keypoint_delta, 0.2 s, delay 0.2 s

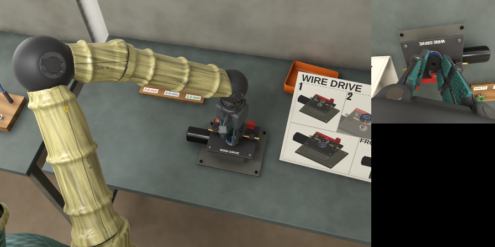R 35 1115 697, 0 100 1, -78 0 62, 28. Base. Camera 2084, -8 83 55, 100 10 0

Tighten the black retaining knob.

R497501498464501507537501489 B500500500
